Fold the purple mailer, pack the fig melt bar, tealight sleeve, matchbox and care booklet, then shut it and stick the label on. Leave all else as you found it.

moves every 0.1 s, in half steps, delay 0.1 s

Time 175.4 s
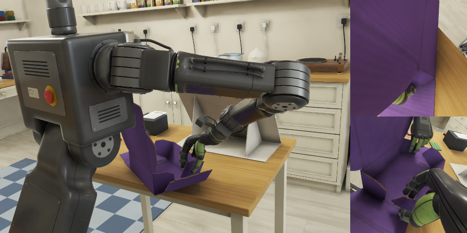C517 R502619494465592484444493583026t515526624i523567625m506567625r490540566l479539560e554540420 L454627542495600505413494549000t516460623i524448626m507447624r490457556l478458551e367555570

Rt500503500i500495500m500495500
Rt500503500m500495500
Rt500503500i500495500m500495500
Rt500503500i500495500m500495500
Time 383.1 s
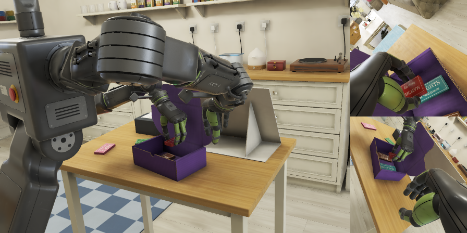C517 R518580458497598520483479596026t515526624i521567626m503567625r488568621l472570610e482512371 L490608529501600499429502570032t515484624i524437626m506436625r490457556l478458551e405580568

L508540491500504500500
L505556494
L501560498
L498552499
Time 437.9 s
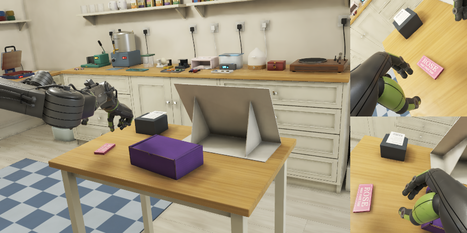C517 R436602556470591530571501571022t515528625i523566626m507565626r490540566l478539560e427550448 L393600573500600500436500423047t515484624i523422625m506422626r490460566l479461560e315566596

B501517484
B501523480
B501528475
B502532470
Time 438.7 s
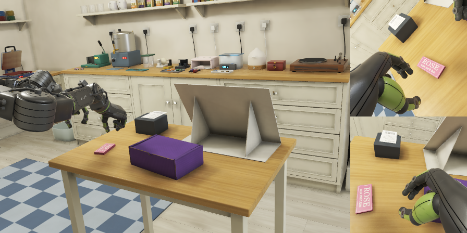C517 R431601554474590534580500560022t515528625i523566626m507565626r490540566l478539560e406550449 L391599576500600500425500433047t515484624i523422625m506422626r491460566l479461560e316566612

B508553449
B508557446
B506559445
B504561443
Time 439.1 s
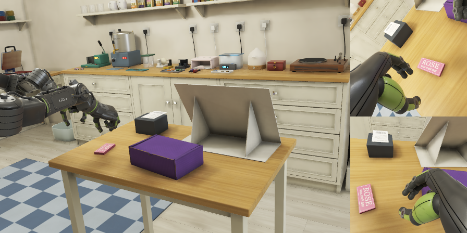C517 R426600553480590538588500547022t515528625i523566626m507565626r490540566l478539560e388551458 L389598581500600501416501445047t515484624i523422625m506422626r491460566l479461560e319566631

B503563441
R501502490501500498500 B504564439
B505566437
R504504508 B505567436
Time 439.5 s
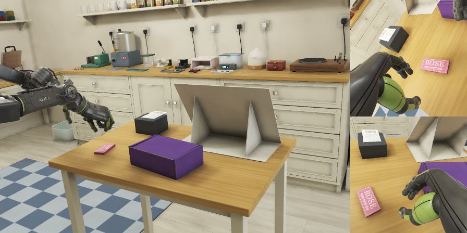C517 R419600554488591541595500530022t515528625i523566626m507565626r490540566l478539560e364551466 L389599588500600500408500461047t515484624i523422625m506422626r491460566l479461560e329566649

B506569435
B507572432
B510573429
B508574435
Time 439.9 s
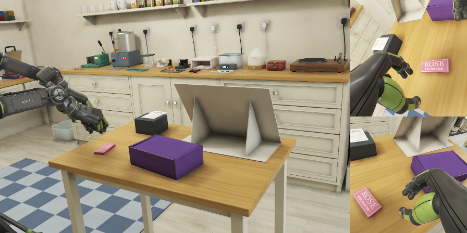C517 R415602552495590543600501510022t515528625i523566626m507565626r490540566l478539560e341551480 L392600592499600501402499481047t515484624i523422625m506422626r490460566l479461560e342566667

B507577441
B506575438
B508569432
B510564430
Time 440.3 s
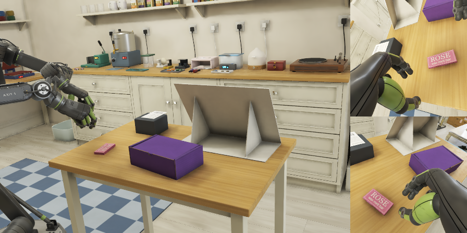C517 R405600563504591542600499491022t515528625i523566626m507565626r490540566l478539560e323551503 L391598607501600499400501500047t515484624i523422625m506422626r491460566l479461560e359566685

B509564433
B507564437
B504561441
B503557445
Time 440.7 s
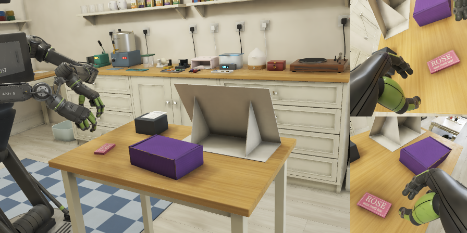C517 R404602563512591540596501471022t515528625i523566626m507565626r490540566l478539560e303550520 L399600608499600500402499521047t515484624i523422625m506422626r491460566l479461560e381567689

B503555448
R509506502 B503553450
B504551453
B504547456
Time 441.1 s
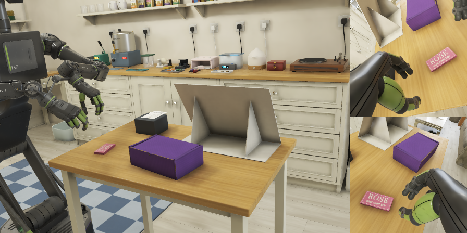C517 R398601567519591538590500456022t515528625i523566626m507565626r490540566l478539560e292550541 L400599613500600500407500536047t515484624i523422625m506422626r491460566l479461560e397567695

B503543460
B503537464
B502533468
B502529473
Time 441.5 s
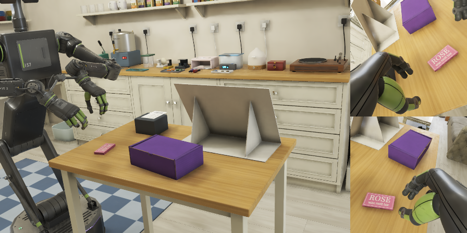C517 R396601571523591535583500445022t515528625i523566626m507565626r490540566l478539560e288550557 L403599616500600500412500547047t515484624i523422625m506422626r491460566l479461560e410567698

B501525477
B501519482
B501514487
B501510491
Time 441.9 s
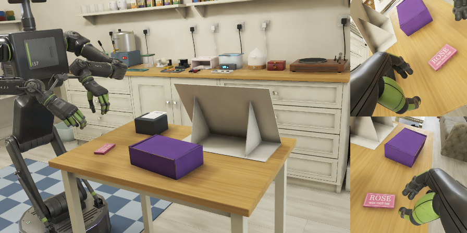C517 R395601573526591533579500439022t515528625i523566626m507565626r490540566l478539560e286550567 L406599617500600500416500554047t515484624i523422625m506422626r491460566l479461560e418567698

hold
B499503498
B499506497
B499512494
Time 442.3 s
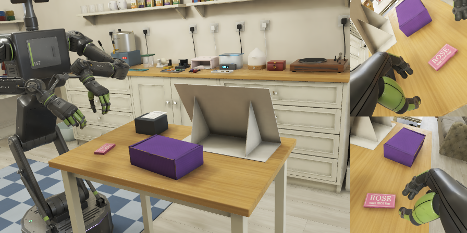C517 R395601573526591533578500438022t515528625i523566626m507565626r490540566l478539560e286550570 L406599618500600500417500555047t515484624i523422625m506422626r491460566l479461560e420567699

B499518492
B498523490
B497529488
B497534485
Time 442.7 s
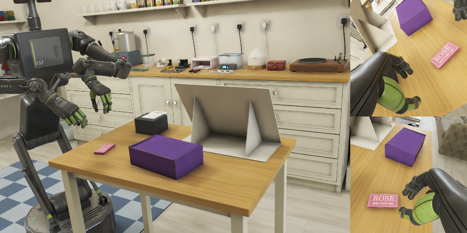C517 R396601577527591533577500436022t515528625i523566626m507565626r490540566l478539560e287550576 L408599621500600500418500557047t515484624i523422625m506422626r491460566l479461560e425567702

B497539483
B497543481
B496548479
B496552477
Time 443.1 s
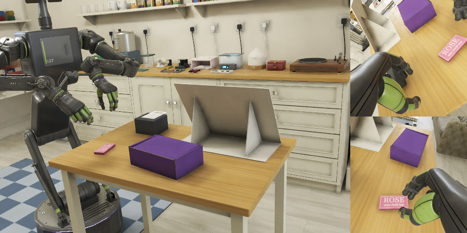C517 R400601586529591531573500432022t515528625i523566626m507565626r490540566l478539560e291550591 L415599630500600500421500561047t515484624i523422625m506422626r491460566l479461560e435567710

B496556475
B496559474
B495562473
B495565472
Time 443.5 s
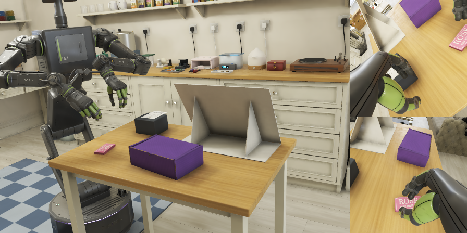C517 R407601599531591529568500427022t515528625i523566626m507565626r490540566l478539560e299550612 L425599641500600500426500567047t515484624i523422625m506422626r491460566l479461560e451567720

B495567470
B496568469
B495570469
B495570470
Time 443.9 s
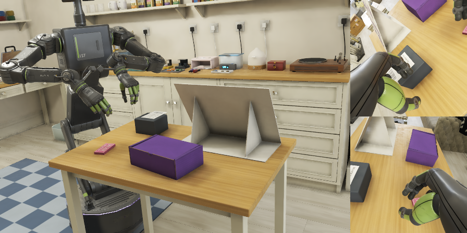C517 R416601614534591526561500421022t515528625i523566626m507565626r490540566l478539560e310550637 L438599655500600500432500573047t515484624i523422625m506422626r491460566l479461560e471567730

B495571469
B496571468
B495571469
B495570470
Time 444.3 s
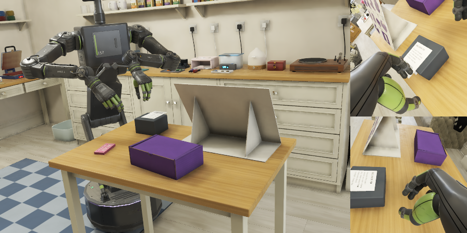C517 R427601629536591522553500415022t515528625i523566626m507565626r490540566l478539560e324550662 L453599667500600500439500579047t515484624i523422625m506422626r491460566l479461560e493567739

B495568470
B496566470
B496563472
B496561473
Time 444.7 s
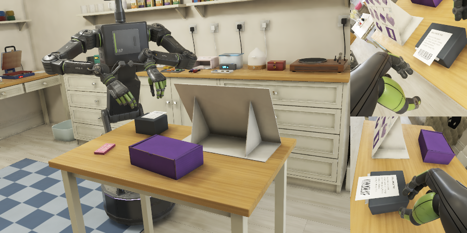C517 R443602642537591519545501411022t515528625i523566626m507565626r490540566l478539560e339550685 L472600678499600500447499585047t515484624i523422625m506422626r491460566l479461560e516567746

B496558474
B495554475
B495550478
B496546481
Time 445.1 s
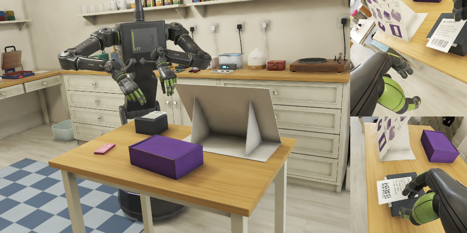C517 R451601654539591516538499407022t515528625i523566626m507565626r490540566l478539560e349549705 L483599687500600499454501589047t515484624i523422625m506422626r491460566l479461560e532566747

B497542483
B498537484
B498532485
B498527487
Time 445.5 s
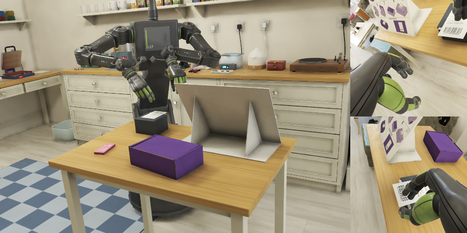C517 R462601660540591513533500405022t515528625i523566626m507565626r490540566l478539560e363549717 L496599691500600500459500591047t515484624i523422625m506422626r491460566l479461560e544566748

B498521490
B498516493
B498511496
hold
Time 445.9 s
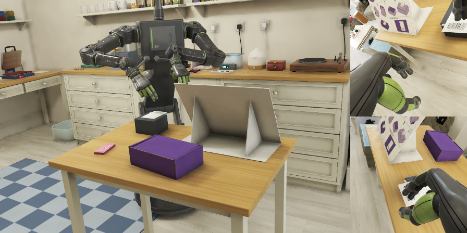C517 R466600664540591512530499404022t515528625i523566626m507565626r490540566l478539560e369549724 L500599694500600500462500592047t515484624i523422625m506422626r491460566l479461560e551566749

hold
hold
hold
hold
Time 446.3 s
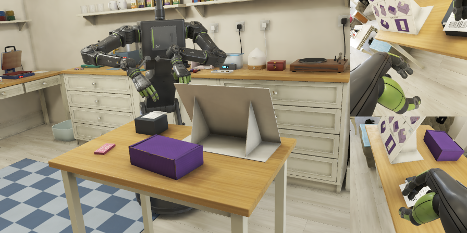C517 R466601664541591512529500404022t515528625i523566626m507565626r490540566l478539560e370549724 L501599694500600500462500592047t515484624i523422625m506422626r491460566l479461560e552566749

hold
hold
R496504499
hold
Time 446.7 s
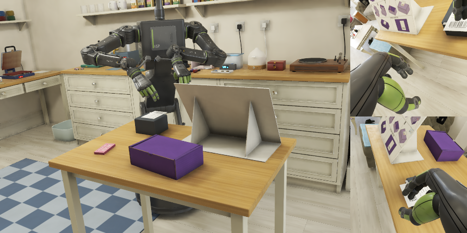C517 R467601664540591512529500404022t515528625i523566626m507565626r490540566l478539560e370549724 L501599694500600500462500592047t515484624i523422625m506422626r491460566l479461560e552566749

hold
R496500499500500500500 L496500502
Rt500498500i500504501m499498498
Rt500487502i499516503m498488489
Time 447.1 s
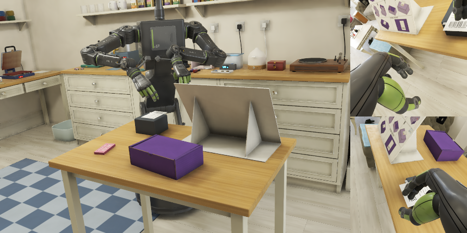C517 R466600664540591512529499404022t515528625i523566626m507565626r490540566l478539560e370549724 L501599694500600500462500592047t515484624i523422625m506422626r491460566l479461560e552566749

Rt500473501i495529501m499479471
Rt500466498i495532497m500483462
Rt500473496i494523495m501493468
Ri496512497m501498482
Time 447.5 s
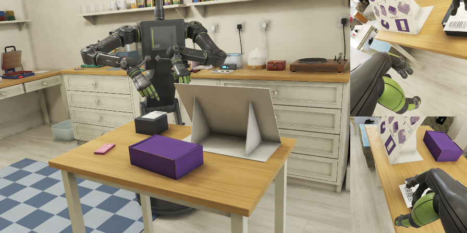C517 R466600664540591512529499404051t515503626i520594627m505544596r490540566l478539560e370549724 L501599695500600500462500592047t515484624i523422625m506422626r491460566l479461560e552566749

Rm501498492
Rm500500494
Ri499500500
hold
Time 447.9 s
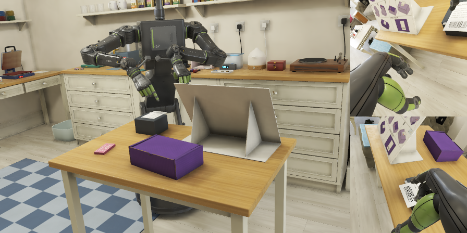C517 R466600664540591512529499404070t515488623i516604624m506542577r490540566l478539560e370549724 L501599695500600500462500592047t515484624i523422625m506422626r491460566l479461560e552566749

hold
hold
hold
R499506502495506503500t500502501i500498501 L521486497494504498500
R502506501488514508500t500504502i500496502 L549470494490506497500
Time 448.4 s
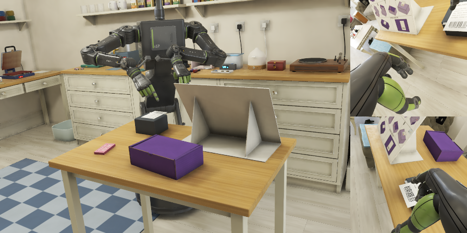C517 R466600664540591511529499404071t515488623i515605624m506544575r490540566l478539560e370549724 L501598695500600500462500593047t515484624i523422625m506422626r491460566l479461560e552566749

R506506502485516508500t500509502m500500499l501500499 L570458494488508495500
R507506501484518507500t500505501i500496501l501500500 L579454493487512494500
R504510501484518510500t500504501i500498501 L581450490484512494500
R503508500484518510500t500507501i500494501m500500498r500501498l500500498 L579452490485510496500e612460581
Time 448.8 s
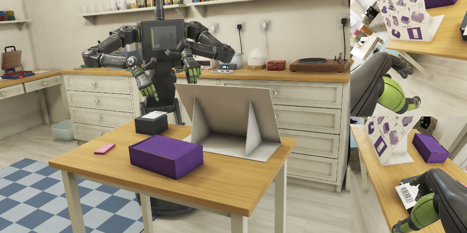C517 R468601663534594495516489402060t515495625i515598626m506544574r490540566l479539560e372552724 L518588692503599489469511595047t515484624i523422625m506422626r491460566l479461560e565562754

R503508500484518510500t500502499i500499499m500500501r500500501l499500500 L567458491488510495500e599464581
R503508500484518510500t500501499i500499499m500500501r500500501l500500501 L555466494490508497500e582474579
R504510501484518510500t500500499i500499499l500500501 L529482496494504498500
R506510500484518510500t500503500i500498500
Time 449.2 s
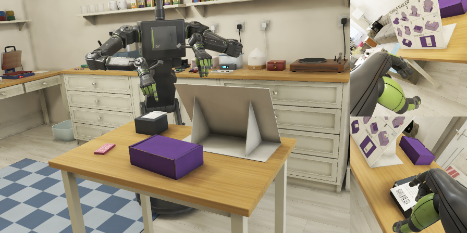C517 R469602663525595480504478403056t515499624i515595626m506544574r490540566l478539560e376557724 L533579690505598480476521595047t515484624i523422625m506422626r491460566l479461560e579555763

R506510500485518508500t500509501i500492501m500500498r500500498l500500498
R504510501485518508500t500505500i500495500m501500500r499500500l501500500
R504510501484518510500t500503500m500500501r500500501 L496504499
R506510500484518510500t500502499i500499499m500500501r500500501
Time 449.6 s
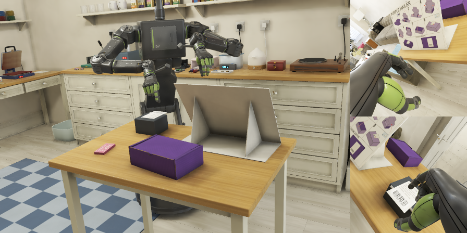C517 R470603662515593466493466406046t515505625i515589626m506544574r490540565l479539559e383562722 L533579690505598479476521595047t515484624i523422625m506422626r491460566l479461560e580554764

R507510501484518510500t500499500i500501500
R506512500484518510500t500505500i500495500m500500499r500500499l500500499
R506512500484518510500m500499500r500500499l499500500e589518481
R506510500484518510500t500504500m500500501r500501500l500500501
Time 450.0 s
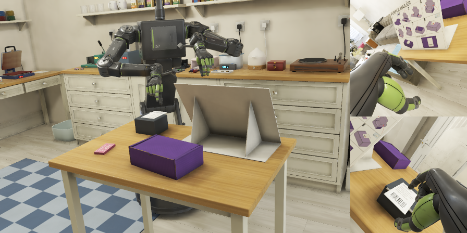C517 R472605662503588453484454413042t515508625i515586626m506544574r490540566l479539559e391567721 L533579690505598480476521595047t515484624i523422625m506422626r491460566l479461560e580554764

R506508500484518510500t500503500i500495500r500500501l500500501
R506512500484518510500t500503500i500495500l501500500
R504510498484518510500t500503500i500495500
R506510500484518510500t500503500i500495500m500500499
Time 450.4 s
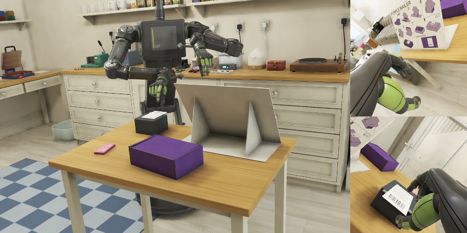C517 R473606662489581443477442422035t515512625i515580625m506544575r490540566l479539560e401570720 L533579690505598480476521595047t515484624i523422625m506422626r491460566l479461560e579555764

R506510500484518510500t500503500
R506510500484518510500t500504500i499495500
R504510498484518510500t500504500
R504510498484518510500t500504500i500495500
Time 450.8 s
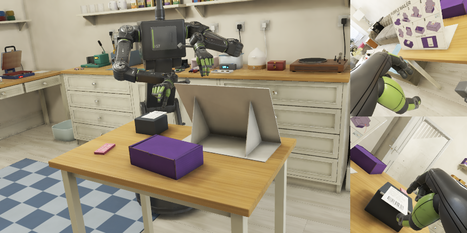C517 R475607661475573436472431433028t515516625i515575626m506544574r490540566l479539560e412573720 L533579690505598480476521595047t515484624i523422625m506422626r491460566l479461560e579555764

R506512500485518508500t500504500i500496500
R506510500485518508500t500505500i500494500
R504510498485516508500t500505500
R503508500485514508500t500505500
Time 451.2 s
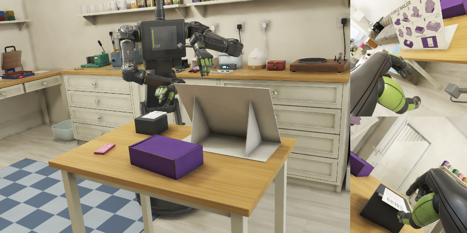C517 R476608660460561432469421447019t515522625i515568626m506543574r490540566l479539560e427576723 L533579690505598480476521595047t515484624i523422625m506422626r491460566l479461560e579555763

R499506502491510505500t500501500i500498500
Rt501505499i501494499m500500499r500500499l500500499
Rt500502500i500500499m500500501l500501500
Rt500502500i500501500m500500501l500501500
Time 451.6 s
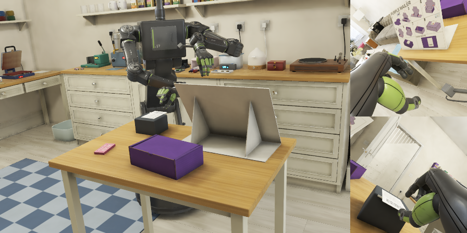C517 R477609660455557431468418452013t515526624i516565625m506543573r490540566l479539559e431577725 L533579690505598480476521595047t515484624i523422625m506422626r491460566l479461560e579555763

R496504502l500500501
R497518500l500499500
R497532500
R492530494
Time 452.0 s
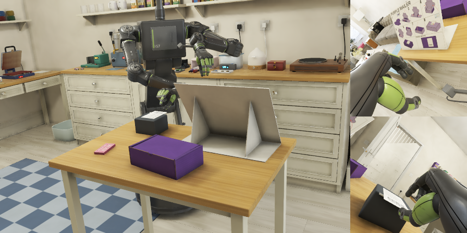C517 R477611660455557431469418452014t515526624i515567625m506543574r490540566l479539560e431577725 L533579690505598479476521595047t515484624i523422625m506422626r491460566l479461560e579554763

R488520487
R483510480
R480506478
R480502478
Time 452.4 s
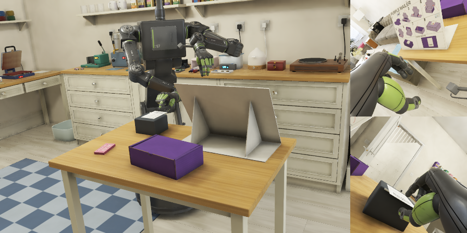C517 R475615657455557431469418452014t515526624i515567625m506543574r490540566l478539560e433578726 L533579690505598480476521595047t515484624i523422625m506422626r491460566l479461560e579555763

R481502482
R488500490
R494500498
hold
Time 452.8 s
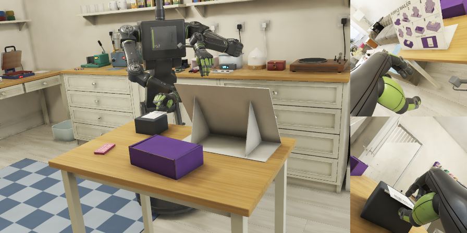C517 R472615653455557431469418452014t515526624i515567625m506543574r490540566l478539560e432577725 L533579690505598480476521595047t515484624i523422625m506422626r491460566l479461560e579555763

Rt500505500i500495500
hold
Rt500505500i500495500
Rt499504500i500494500
Rt499504500i500495500
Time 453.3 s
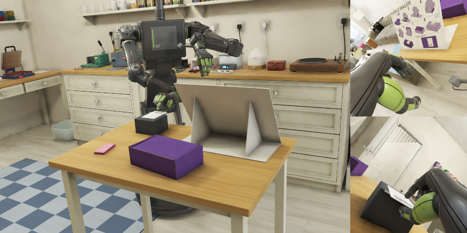C517 R472615653455557431469418452007t515531624i516562626m506543574r490540566l478539560e432577725 L533579690505598480476521595047t515484624i523422625m506422626r491460566l479461560e579555763

Rt500504500i501494500
Rt500505500i501494500
Rt500505500i501494500
Rt500505500i500495499
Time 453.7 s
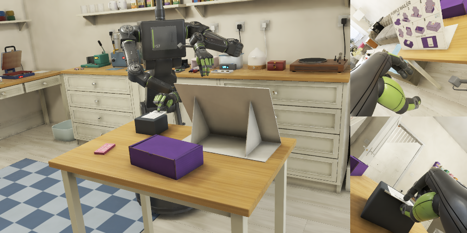C517 R472615653455557431469418452000t515536624i516556626m506543574r490540566l478539560e432577725 L533579690505598480476521595047t515484624i523422625m506422626r491460566l479461560e579555763

R494502500500502500500t500502499
Rt501505498i501492497m500500498r500500499l500501499
Rt501506497m500500497r500500497l501500497
R495502503t501506498m500500497l501500497
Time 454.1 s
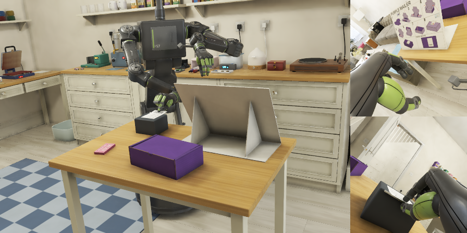C517 R472615653454557432468418453000t515538624i516554626m506544574r490540565l478539559e432577726 L533579690505598480476521595047t515484624i523422625m506422626r491460566l479461560e579555763

Rm500500497r500500497l501501497
Rt500504499m500500497r500500497l500500498
Rm500500497l500500498
hold
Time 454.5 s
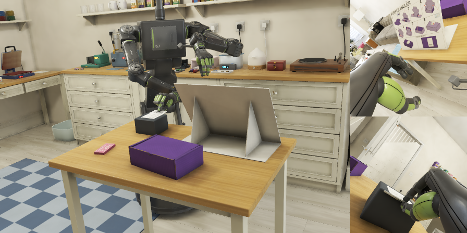C517 R472615653454557432468418453000t515539624i516553626m506544570r490540561l479540556e432577726 L533579690505598480476521595047t515484624i523422625m506422626r491460566l479461560e579555763

Rm500500497r500501498l500501498
R494494500e543486502
R494486500
R493480499m500501499r500501499l500501499
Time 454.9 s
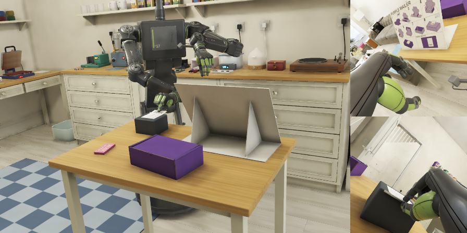C517 R472614653454557432468418452000t515539624i516553626m506544567r490541559l478540553e432577725 L533579690505598480476521595047t515484624i523422625m506422626r491460566l479461560e579555763

R493480499
R493476496
R491474495
R490472494
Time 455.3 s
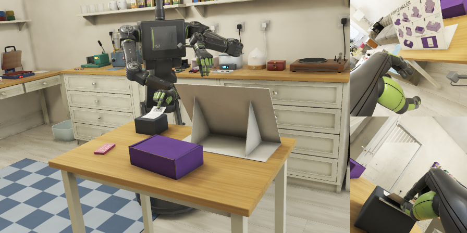C517 R472610652455557432468418452000t515539624i517551625m506545566r490541558l478541553e429575723 L533579690505598480476521595047t515484624i523422625m506422626r491460566l479461560e579554763

R489470491
R488468490
R488468490
R488464490
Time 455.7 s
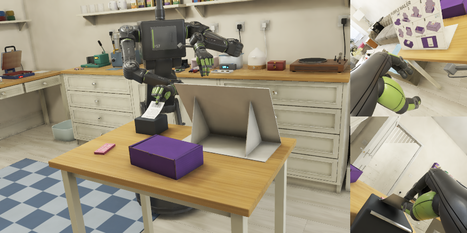C517 R470603650454557432468418452000t515539624i517551625m506545565r490541558l478541553e426572720 L533579690505598480476521595047t515484624i523422625m506422626r491460566l479461560e579554763

R489458491
R488452490e527470486
R489448491e528466485
R488448493
